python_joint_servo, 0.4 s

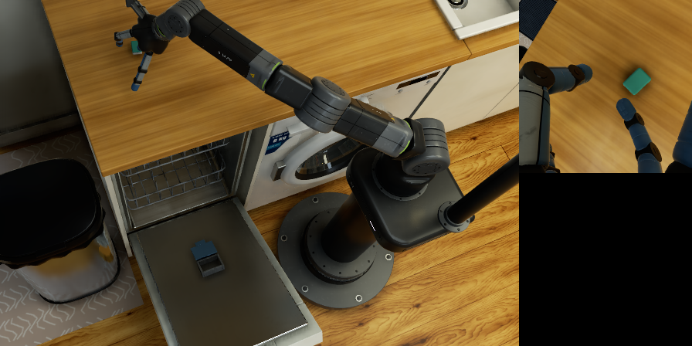R joints 21 60 -57 46 -123 -56 -49, 605 -528 988, 43 -40 -81, -85 11 -51, 42, tips 0 -29 146, 114 0 130, 0 29 146, -114 0 130. Camera 798 360 2298, -26 -31 -91, -91 39 13
arm.servo_j([0.358, 1.041, -1.003, 0.810, -2.139, -0.974, -0.848])
arm.gripper.move(0.042)
arm.move_thumb(0.000, -0.029, 0.146)
arm.move_index(0.114, 0.000, 0.130)
arm.move_middle(0.000, 0.029, 0.146)
arm.move_ring(-0.114, 0.000, 0.130)

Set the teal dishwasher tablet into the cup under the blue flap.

arm.servo_j([0.493, 1.155, -0.975, 0.622, -2.109, -0.986, -0.821])
arm.gripper.move(0.043)
arm.move_index(0.114, 0.000, 0.129)
arm.move_middle(0.000, 0.029, 0.147)
arm.move_ring(-0.114, 0.000, 0.129)
